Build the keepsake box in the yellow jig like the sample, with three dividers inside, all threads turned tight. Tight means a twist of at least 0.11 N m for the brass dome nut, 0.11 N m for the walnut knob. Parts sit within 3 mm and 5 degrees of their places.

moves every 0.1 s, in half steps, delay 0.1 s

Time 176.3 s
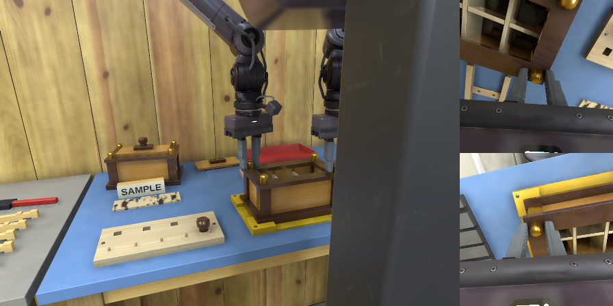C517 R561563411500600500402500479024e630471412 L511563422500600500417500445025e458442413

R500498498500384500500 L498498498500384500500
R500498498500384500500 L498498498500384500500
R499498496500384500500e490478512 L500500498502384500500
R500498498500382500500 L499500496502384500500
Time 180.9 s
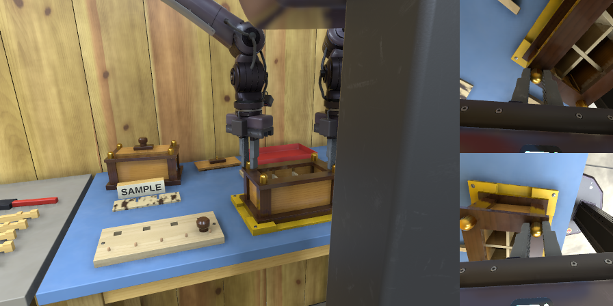C517 R561563410501600500544499410016e629468414 L511563422499600500572501431017e453449412

R500500498502510500500 L500498498500506500500
L500498498500504500500
R500500498500504502500
L500498498500502500500
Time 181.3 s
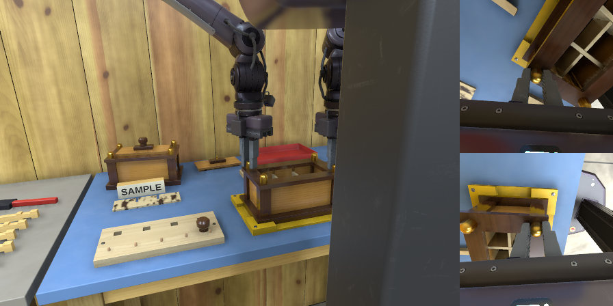C517 R561563410501600500539500408016e629469413 L511563422499600500569500428016e453449412

R500500498500502500500
hold
R500500498500500500510 L500498498502500500511
hold
L500498498500500500500
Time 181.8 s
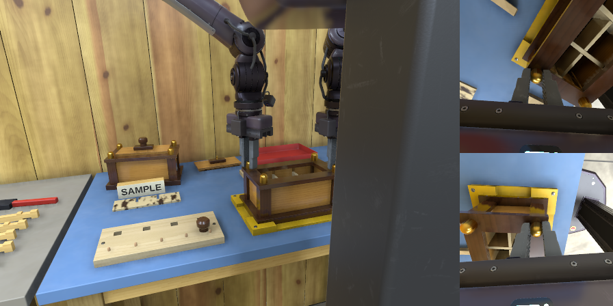C517 R561563410500600500539500408016e630469413 L511563422499600500569501428016e453449412

hold
R500496498 L500496498
R500480498 L500484498
R498460498e496468513 L498468500
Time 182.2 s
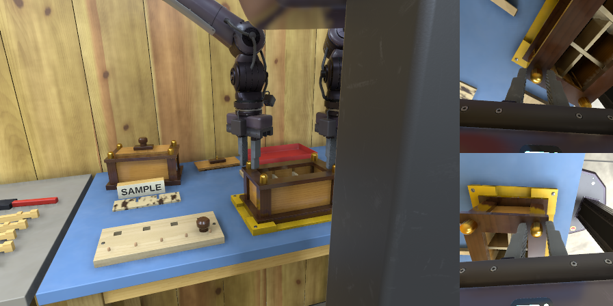C517 R561563411500600500539500408026e630469413 L511563422499600500569501428027e453449412

R494438503e488436524 L486454511500504500500
R488426514e477412530 L471448523500508500517
R469442544e457414533 L447462547500512500500
R448468578e442446532 L426482569500518500500
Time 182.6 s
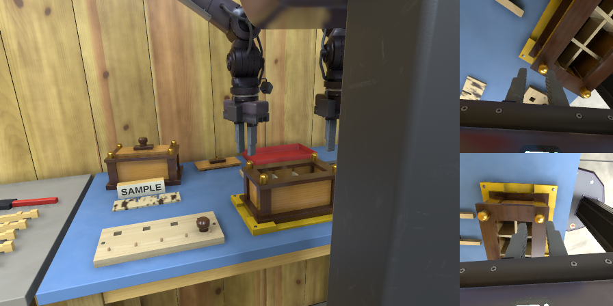C517 R560551412500600500539500408026e628456418 L508554425500600500567501426027e449442410

R437490596e434482527 L416494579500520500500e484494488
R433502600 L416500581500520500500
R435508600 L418500580500520500500e482508491
R437510598 L419500576500522500500e491514495
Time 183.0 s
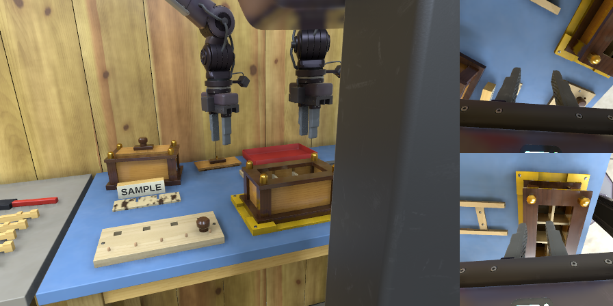C517 R547547432500600500539500408026e614449424 L491552442500600500555500417044e442438406

R439508595 L421498576502522500500e502514502
R443506586 L422498578502520500500e505524505
R458504566 L423500574500520500500e514532512
R476504540 L430502566500518502500e527530518
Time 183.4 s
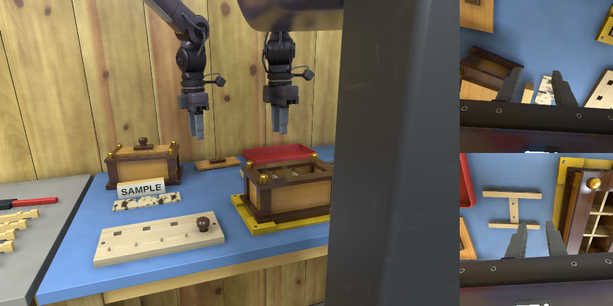C517 R533550454500600499539499408026e595451426 L472552460500600500541500409044e441442405

R493502519 L451500549502514502500
R503498504 L474496529502510500500
L490494512
hold
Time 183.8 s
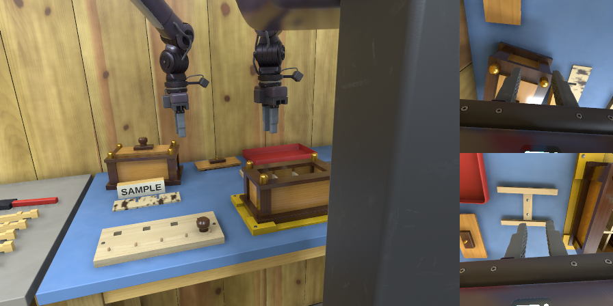C517 R529550460500600500539500408026e589451426 L460552472500600500531500405044e444445407

hold
hold
hold
hold
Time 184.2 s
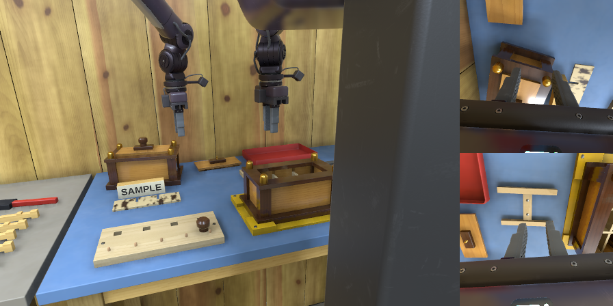C517 R529550460500600500539500408026e589451426 L460552473500600501531500405044e444446408

R506500497
R508500497 L505498495
hold
hold
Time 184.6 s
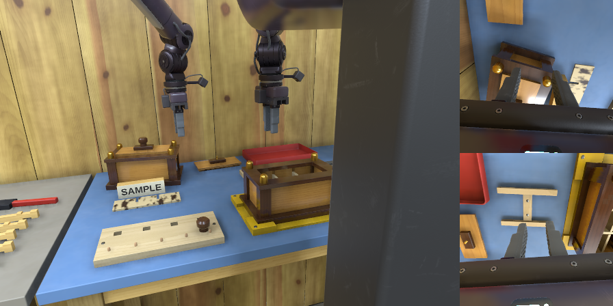C517 R530550460500600500539500408026e589451426 L460552473500600501531500405044e444446408

hold
B501499500
B505493500
R504498497 B512482501
B521470501
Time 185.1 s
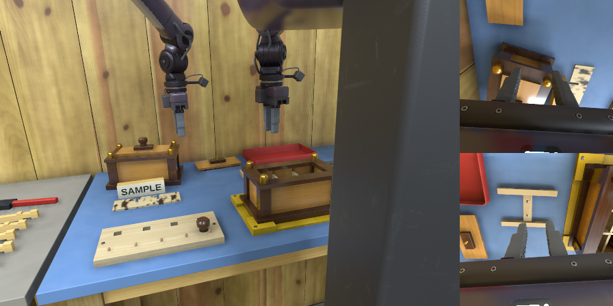C517 R530550460500600500539500408026e590451427 L460552473501600501531501405044e445446409

L513498504498500502500 B528461501
B532455501
B532454501
B530457501
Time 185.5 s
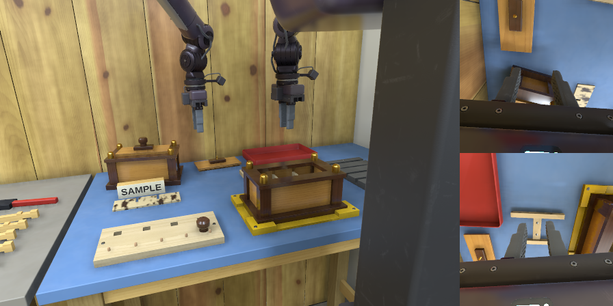C517 R546550474500600500539500408026e605451440 L476552486500600500531500405044e462446422

B525465501
B518475501
B510487501
hold
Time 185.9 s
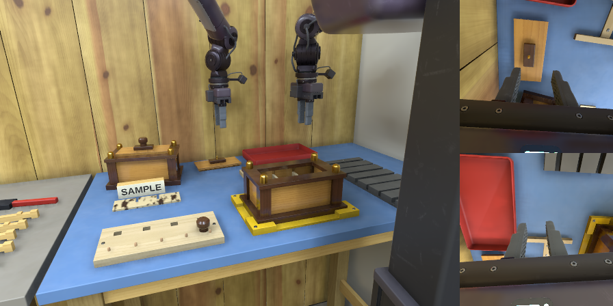C517 R561551487500600500539500408026e620451453 L492552499499600500531500405044e475445433

hold
hold
hold
hold
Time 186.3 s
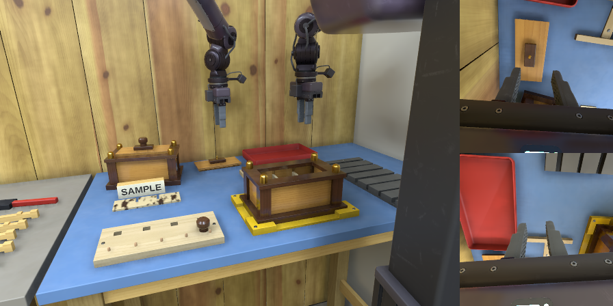C517 R560550486500600500539500408026e621451454 L490552498500600500532500405044e476445434

hold
hold
hold
hold
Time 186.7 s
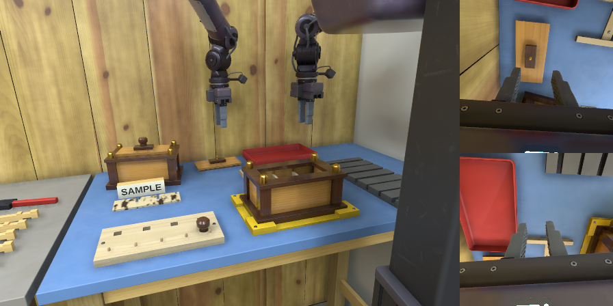C517 R561551487500600500539500408026e621451454 L491552499500600500531500405044e476446434

R501498496 L500518498
L501544504
L499578508e545572517
L498598512e561592516
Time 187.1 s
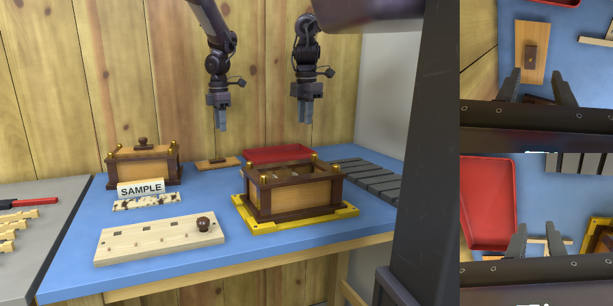C517 R561550487500600500539500408026e621451454 L490557500500600500532500405044e478449435

L499584506
L500554502
L500524498
hold
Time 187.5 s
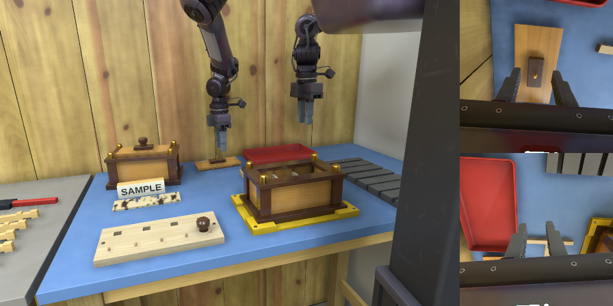C517 R561551487500600500539500408026e621451454 L490575503500600500532500405044e489464437

hold
hold
hold
hold
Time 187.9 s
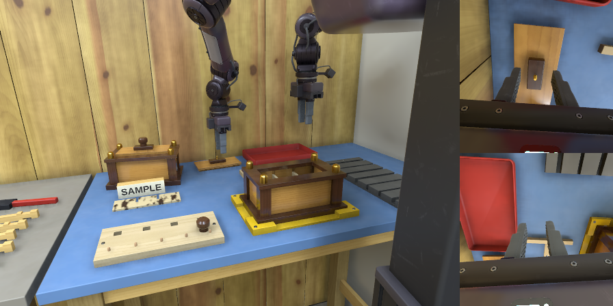C517 R561550487500600500539500408026e621451454 L490576502500600500531500405044e489465438

L501516494
L501534494
L503540493
L501534496500500500460
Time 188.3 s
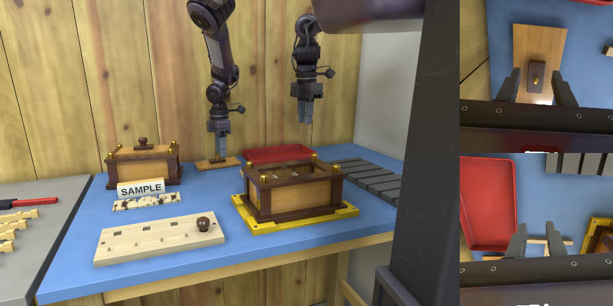C517 R561550487500600500539500408026e621451454 L490580503500600500531500405044e493469437

L503518495500500500460
L505500493500500500460
hold
hold
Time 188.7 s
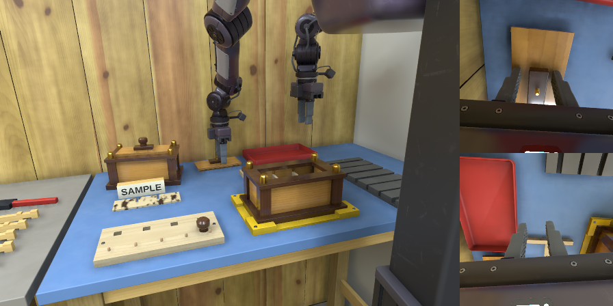C517 R561550487500600500539500408026e621451454 L490586503500600499531499405044e501477436

L501496492502500500462
hold
hold
L503492491
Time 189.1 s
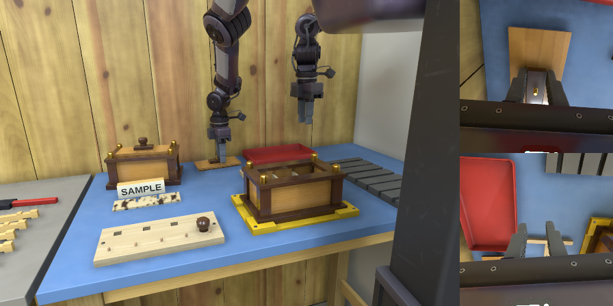C517 R561550487500600500539500408026e621451454 L490586503500600500532500405027e501476436

L502480489
L502466486
L511458470498500500500
L523456454e431462489
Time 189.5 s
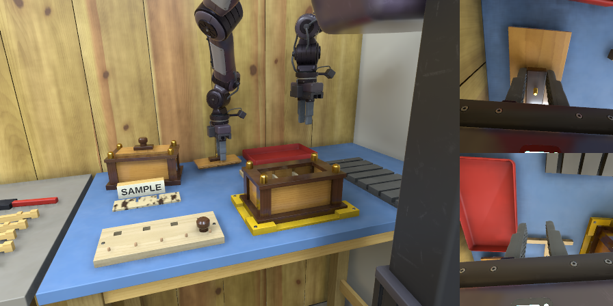C517 R561551487500600500539500408026e621451454 L490582503500600500531500405027e494471437

L531456444500502500500
L543456430
L553458416
R504498497 L558456407498502500500
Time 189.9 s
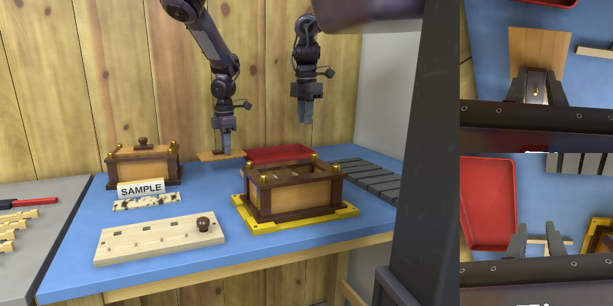C517 R561550487500600500539500408026e621451454 L496573491500600500531500405027e475462432

L559454403498504500500
L561452403
L559454401
L559454401498502500500
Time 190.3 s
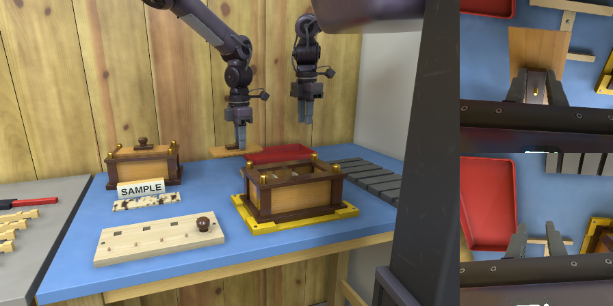C517 R561550487500600500539500408026e621451454 L508563471500600500529500404027e464456425

L559454401
L559454401500502500500
L559454403500504500500e503486506
L559454403e513484516
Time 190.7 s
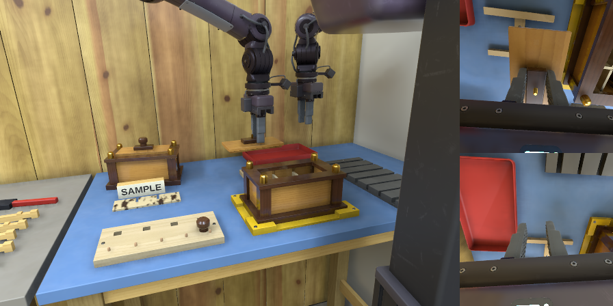C517 R561550487500600500539500408026e621451454 L521553449500600501528501404027e460454421

L561456403e525474530
L559466405498502500500e543468541
L556482408e552486544
L543518428
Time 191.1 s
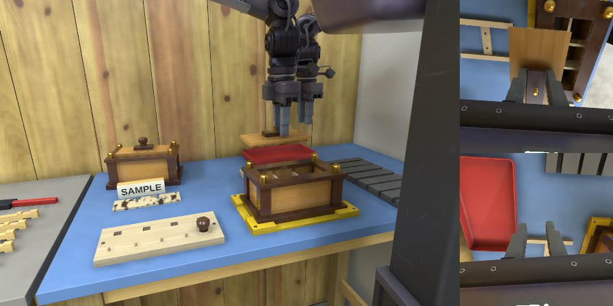C517 R561550487500600500539500408026e620451454 L533544428500600500526500404027e466448427

L527552453
L514558475
L503546491
L500526498
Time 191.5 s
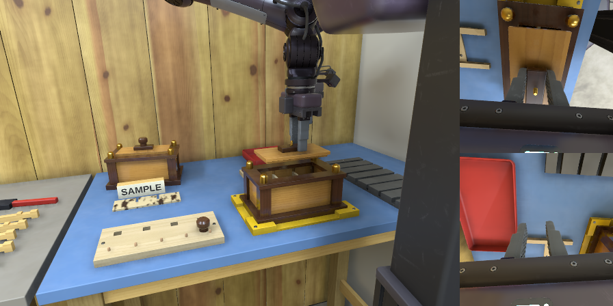C517 R561550487500600500539500408026e620451454 L540553417500600500526500403027e475455433

hold
hold
hold
L504508499500502500500
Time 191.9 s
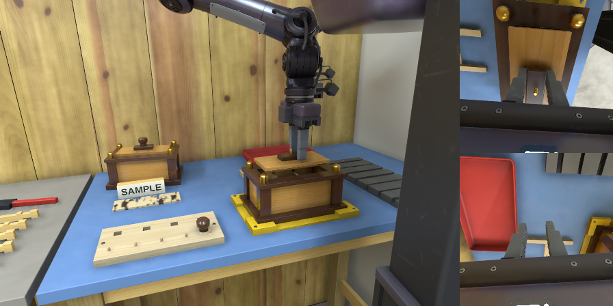C517 R561550487500600500539500408026e620451454 L540556417500600500526500403027e475458432

L506518499
L504518497
L502516498
L502512498502500500500
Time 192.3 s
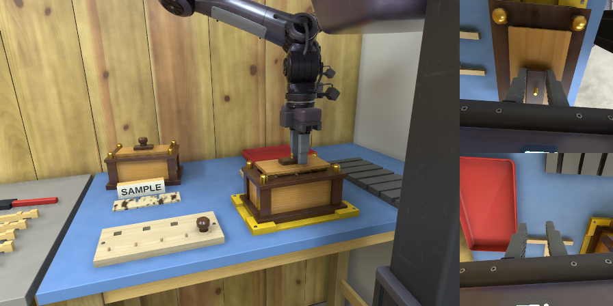C517 R561550487500600500539500408026e620451454 L540560417500600500525500403027e475460432

L502506498
L502502498
hold
hold
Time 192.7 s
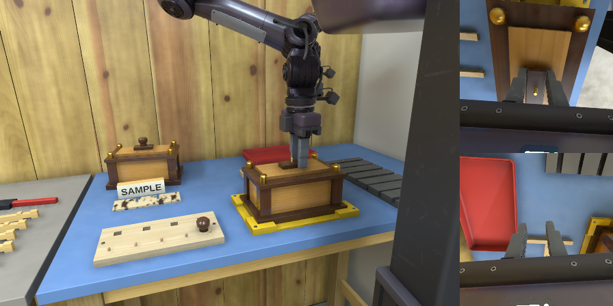C517 R561550487500600500539500408026e620451454 L540562417500600500525500403027e475461432

L502500498500500500517
hold
hold
hold
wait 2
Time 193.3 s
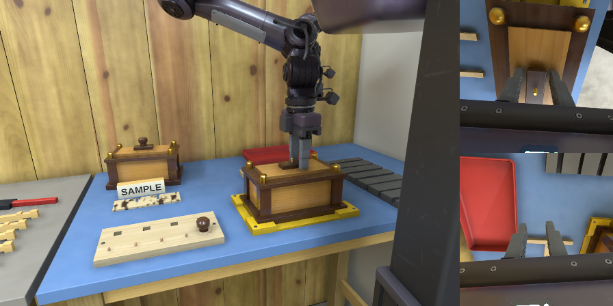C517 R561550487500600500539500408026e620451454 L540562417500600500525500403044e475461432

L502496500
L502480500
L500462498500498500500
L493446495500490500500
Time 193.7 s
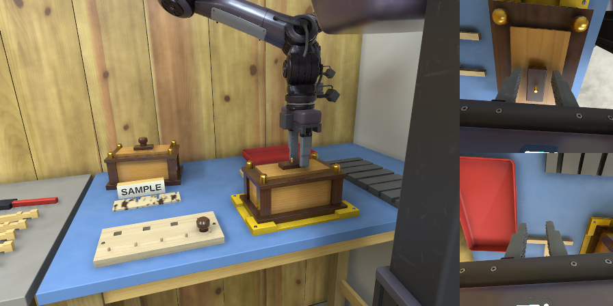C517 R561550487500600500539500408026e620451454 L540559417500600500525500403044e475460432

L485442494500478502496
L464466492500452502500
L441496487500426500500e433492448
L429516485500412500500e420500432
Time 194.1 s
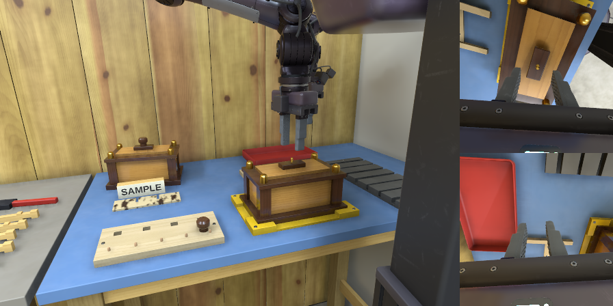C517 R561550487500600500539500408026e620451454 L534550416500600500551500414040e469455429

L427524486500408500500e424508419
L426528482500406500500e428506411
L427528478500406500500
L430528469500408502500
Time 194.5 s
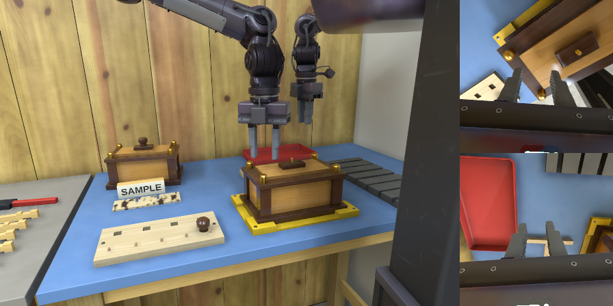C517 R561550487500600500539500408026e620451454 L517556413500600500595500469040e452455412

L433528460500408502500
L433528450502406500500
L432528442502406500500
L431526438500408500500
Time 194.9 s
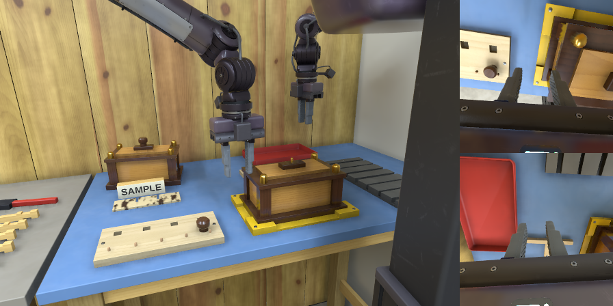C517 R561550487500600500539500408026e621451454 L502562404500600500591500541040e441455386

L433528436500410500500
L440530443500418500500
L449534452500430502500
L468534469500454502500
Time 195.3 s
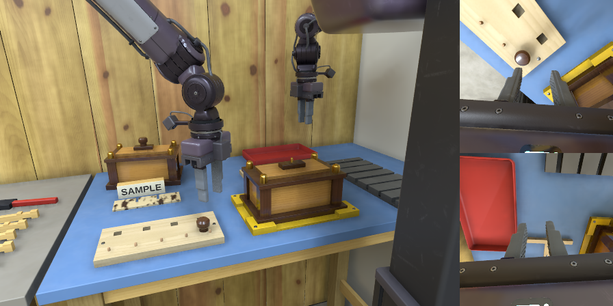C517 R561550487500600500539500408026e621451454 L487569391500600500546500589040e439449361

L485530484500478500500
L497516496
L502504498
hold
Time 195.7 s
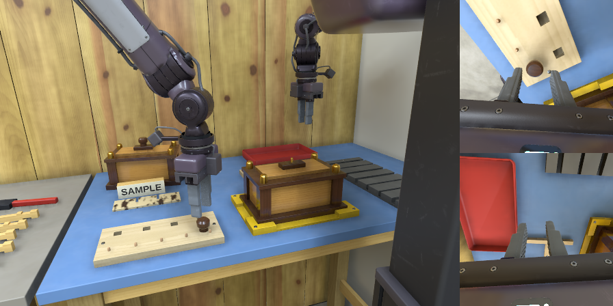C517 R561551487500600500539500408026e620451454 L484575388500600500532500595040e439448360

hold
L503514493500500500500
L503532493
L502538498
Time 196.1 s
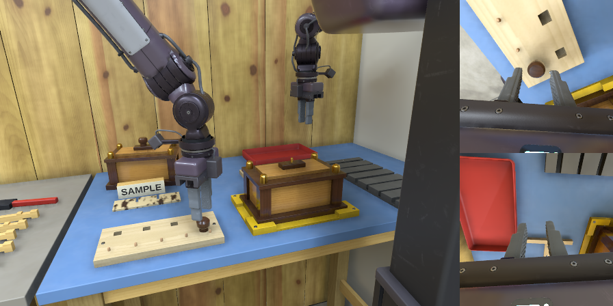C517 R561550487500600500539500408026e621451454 L484577387500600500532500595040e439449361

L502536498500500500460
L504522497
hold
hold
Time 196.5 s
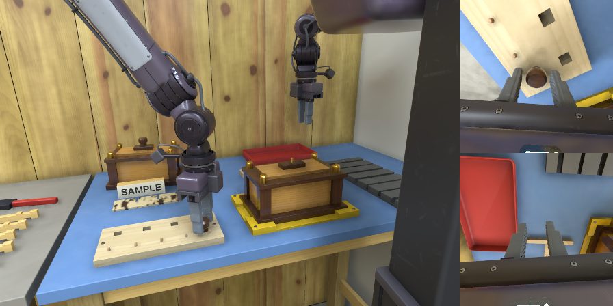C517 R561551487500600500539500408026e620451454 L484584387500600500532500595040e439454369

hold
hold
hold
hold
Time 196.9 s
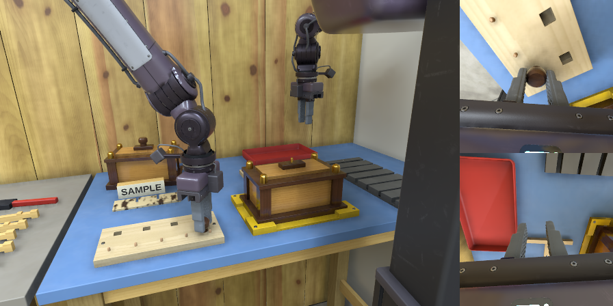C517 R561550487500600500539500408026e621451454 L484583387500600500532500595027e439454369

hold
L502494498
L502488498
L502486498
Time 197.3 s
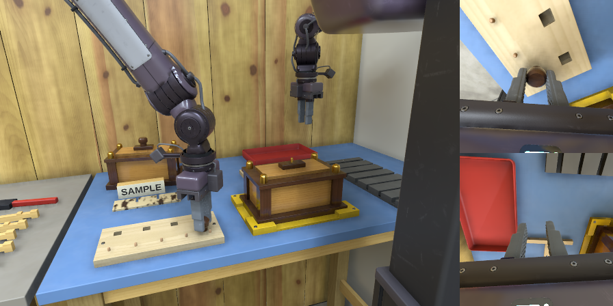C517 R561550487500600500539500408026e620451454 L484583387500600500532500595027e439453368

L504482497
L502472498
L502458500500498500500
L509438507500492500500
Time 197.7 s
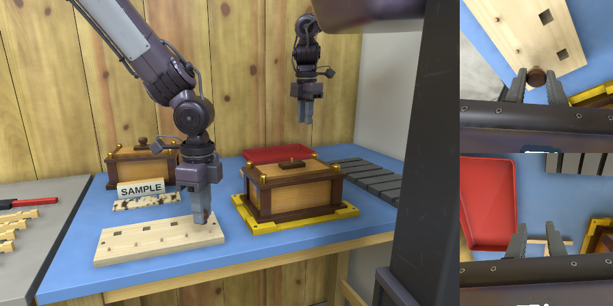C517 R561550487500600500539500408026e621451454 L484577387500600500532500595027e439451364

L521426515500484500500e505476471
L542438534500464500500
L559456551498446500500
L567468564498440502500
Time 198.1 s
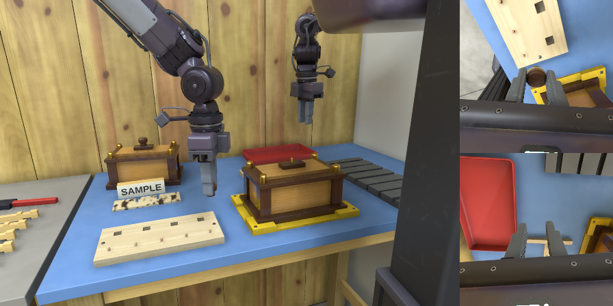C517 R561550487500600500539500408026e620451454 L490564393501600500511500599027e439446358

L569476564500438502500
L572478557500434500500
L577476546500432500500
L579476538500430500500e540536617
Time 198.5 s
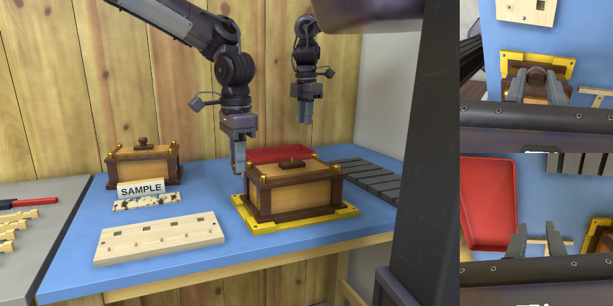C517 R561551487500600500539500408026e620451454 L505558407500600500464500593027e440457382

L582476531500428500500e552530615
L585474522500424500500
L586476518500424500500e572524602
L581482513500430500500e578500601
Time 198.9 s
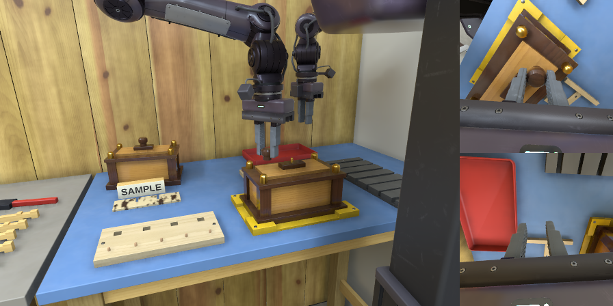C517 R561550487500600500539500408026e621451454 L523553414500600500420500560027e451465407

L568488509500442500500e571482586
L545500503500462500500e547484553
L524508498500480498500e524494520
L510506496500492498500
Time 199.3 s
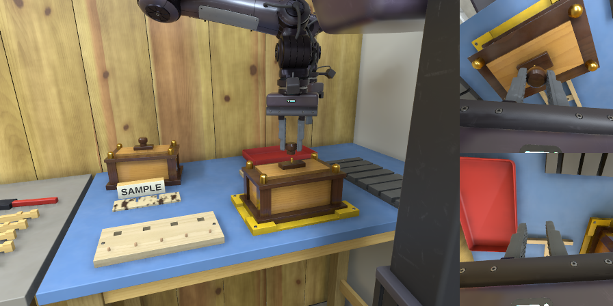C517 R561551487500600500539500408026e620451454 L536552416500600500404500528027e466463425

L502500498
hold
hold
hold
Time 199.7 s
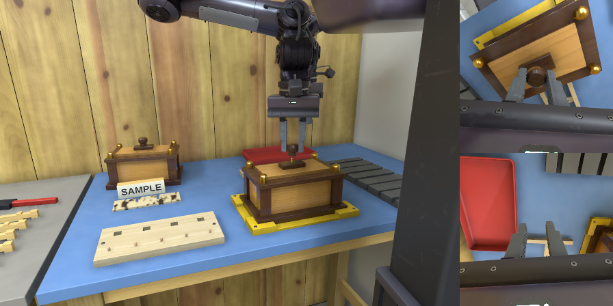C517 R561550487500600500539500408026e620451454 L536552416501600500403501526027e467463425

L502498500500498502500
L502500500
L502500500500500500500
hold
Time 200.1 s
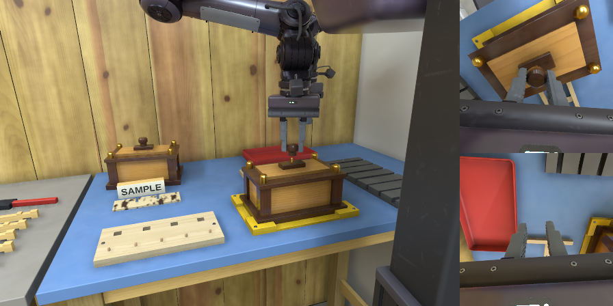C517 R561550487500600500539500408026e620451454 L536552416500600500403500525027e467463426

hold
L502502498e505494503
L502506498e503490506
L502510498e503490506
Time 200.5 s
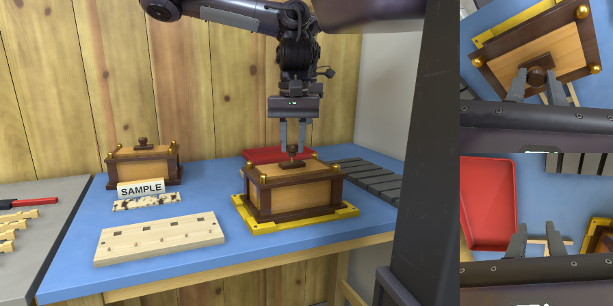C517 R561550487500600500539500408026e620451454 L536553416500600500403500525027e467463426

L502512498e505494503
L502514498e502500502
L502514500
hold
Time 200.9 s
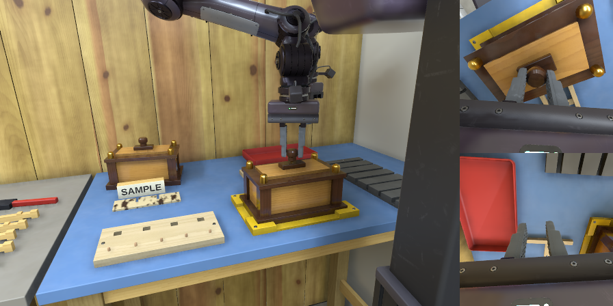C517 R561550487500600500539500408026e620451454 L536556416500600500403500525027e468462427

L502504498
hold
hold
L502504498500550500500
L504504497500600500500e508484511
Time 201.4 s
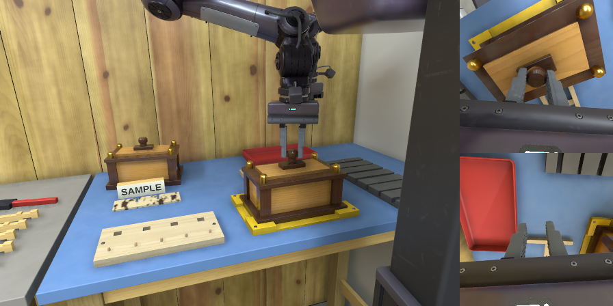C517 R561550487500600500539500408026e620451454 L536556416500600500403500525027e468462427

L504504497500616500500
L504504497500616500500
L504504497500618500500e510484511
L503504495500618500500
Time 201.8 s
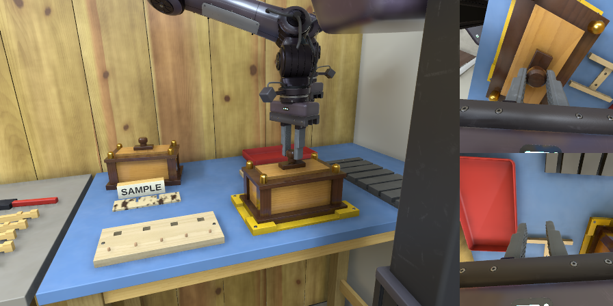C517 R561550487500600500539500408026e620451454 L536556416500600500452500588027e470459429

L503504495500618500500e514480512
L503504495500618500500
L501504496500618500500e512478510
L501504496500618500500
